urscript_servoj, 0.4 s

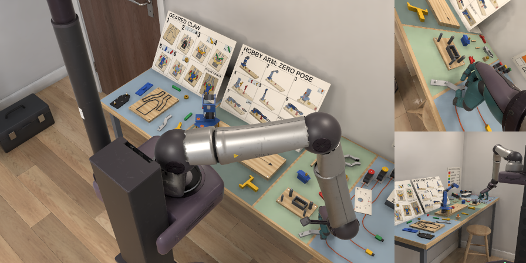R joints 51 77 -8 83 -109 -48 29, 401 -311 28, 0 0 -100, 81 59 0, 14, tips 17 27 107, 17 67 108, 6 44 74, -10 40 66, -21 39 60. Torso joints 864. Base. Camera -387 -517 1248, 50 49 -72, 68 -73 -3
servoj([0.8832, 1.3375, -0.1390, 1.4400, -1.9025, -0.8384, 0.5130])
rq_move(218)
set_thumb([0.017, 0.027, 0.107])
set_index([0.017, 0.067, 0.108])
set_middle([0.006, 0.044, 0.074])
set_ring([-0.010, 0.040, 0.066])
set_little([-0.021, 0.039, 0.060])
set_torso([0.864])
set_base([0.000, 0.000, 0.0000])

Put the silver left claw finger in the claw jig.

servoj([0.8854, 1.3509, -0.1359, 1.4320, -1.8966, -0.8332, 0.5033])
rq_move(219)
set_ring([-0.010, 0.040, 0.065])
set_base([0.000, 0.000, -0.0001])
